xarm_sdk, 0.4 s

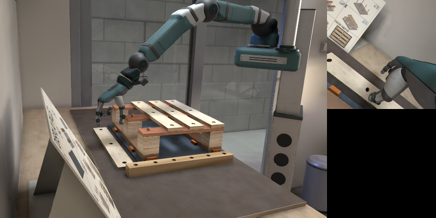R 470 620 107, -8 6 -100, 67 74 -1, 44, tips 15 7 125, 15 87 125, 7 44 74. Base. Camera -112 1488 414, 39 -89 -24, -91 -41 5
arm.set_servo_cartesian([470.3, 620.4, 107.0, -179.5, -5.5, 137.5])
arm.set_gripper_position(388)
arm.move_thumb(14.7, 6.6, 124.6)
arm.move_index(15.1, 87.0, 125.4)
arm.move_middle(6.6, 43.7, 74.0)
base.move(0.0, 0.0, 0.0)

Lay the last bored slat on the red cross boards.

arm.set_servo_cartesian([470.3, 620.3, 72.7, -179.9, -5.5, 137.5])
arm.set_gripper_position(390)
arm.move_thumb(14.7, 6.7, 124.6)
arm.move_index(15.1, 87.3, 125.3)
arm.move_middle(6.7, 43.7, 74.2)
